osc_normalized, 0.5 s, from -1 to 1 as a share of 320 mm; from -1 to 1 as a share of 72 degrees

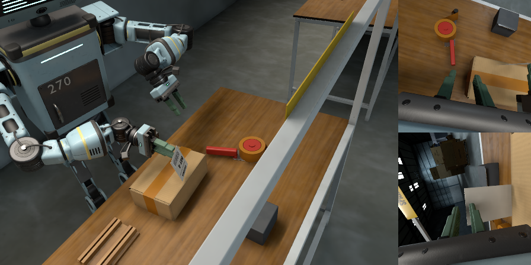R 614 39 228, 96 25 -16, -15 -3 -99, 20. L 498 203 258, 53 14 -84, 25 -97 -1, 36. Base. Camera 1272 -411 967, -57 51 -65, 72 68 -10

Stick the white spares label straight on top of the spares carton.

[-0.105, 0.019, -0.051, 0.000, 0.000, 0.000, 0.63, 0.000, 0.000, 0.000, 0.000, 0.000, 0.000, 0.35, 0.000, 0.000, 0.000]
